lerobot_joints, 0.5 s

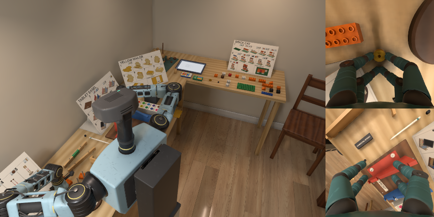R joints 108 79 -109 118 96 -83 59, 412 -314 206, 3 10 -99, 93 -36 -1, 56, tips 19 -36 131, 19 36 131, -19 36 131, -19 -36 131. L joints 84 42 -117 105 76 -61 65, 417 167 15, 0 0 -100, -100 4 0, 20, tips 19 17 130, 19 -19 131, -19 -5 130, -19 5 130. Torso joints 716. Base. Camera -412 430 1212, 44 -64 -64, -82 -57 1
{"right_j1.pos": 107.9, "right_j2.pos": 79.1, "right_j3.pos": -108.8, "right_j4.pos": 118.0, "right_j5.pos": 95.6, "right_j6.pos": -82.6, "right_j7.pos": 59.2, "right_grip.pos": 51, "right_thumb_x.pos": 18.5, "right_thumb_y.pos": -36.4, "right_thumb_z.pos": 131.0, "right_index_x.pos": 18.6, "right_index_y.pos": 36.2, "right_index_z.pos": 131.2, "right_middle_x.pos": -18.6, "right_middle_y.pos": 35.9, "right_middle_z.pos": 131.1, "right_ring_x.pos": -18.6, "right_ring_y.pos": -36.2, "right_ring_z.pos": 131.3, "left_j1.pos": 83.9, "left_j2.pos": 41.9, "left_j3.pos": -117.0, "left_j4.pos": 104.8, "left_j5.pos": 76.1, "left_j6.pos": -61.5, "left_j7.pos": 65.2, "left_grip.pos": 18, "left_thumb_x.pos": 18.8, "left_thumb_y.pos": 17.0, "left_thumb_z.pos": 130.3, "left_index_x.pos": 18.6, "left_index_y.pos": -18.8, "left_index_z.pos": 130.6, "left_middle_x.pos": -18.6, "left_middle_y.pos": -4.9, "left_middle_z.pos": 129.9, "left_ring_x.pos": -18.6, "left_ring_y.pos": 4.9, "left_ring_z.pos": 130.1, "t1.pos": 715.7, "forward.pos": 0.0, "left.pos": 0.0, "turn_left.pos": 0.0}

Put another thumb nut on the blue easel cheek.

{"right_j1.pos": 106.0, "right_j2.pos": 78.1, "right_j3.pos": -110.3, "right_j4.pos": 113.5, "right_j5.pos": 92.0, "right_j6.pos": -82.0, "right_j7.pos": 78.7, "right_grip.pos": 51, "right_thumb_x.pos": 18.5, "right_thumb_y.pos": -36.8, "right_thumb_z.pos": 131.2, "right_index_x.pos": 18.6, "right_index_y.pos": 36.6, "right_index_z.pos": 131.2, "right_middle_x.pos": -18.6, "right_middle_y.pos": 36.3, "right_middle_z.pos": 131.1, "right_ring_x.pos": -18.6, "right_ring_y.pos": -36.5, "right_ring_z.pos": 131.3, "left_j1.pos": 92.6, "left_j2.pos": 48.6, "left_j3.pos": -116.1, "left_j4.pos": 113.2, "left_j5.pos": 81.4, "left_j6.pos": -67.2, "left_j7.pos": 63.6, "left_grip.pos": 4, "left_thumb_x.pos": 18.8, "left_thumb_y.pos": -12.0, "left_thumb_z.pos": 114.3, "left_index_x.pos": 18.6, "left_index_y.pos": 24.2, "left_index_z.pos": 101.6, "left_middle_x.pos": -18.6, "left_middle_y.pos": 31.5, "left_middle_z.pos": 98.4, "left_ring_x.pos": -18.6, "left_ring_y.pos": -32.5, "left_ring_z.pos": 98.5, "t1.pos": 715.7, "forward.pos": 0.0, "left.pos": -0.1, "turn_left.pos": 0.0}
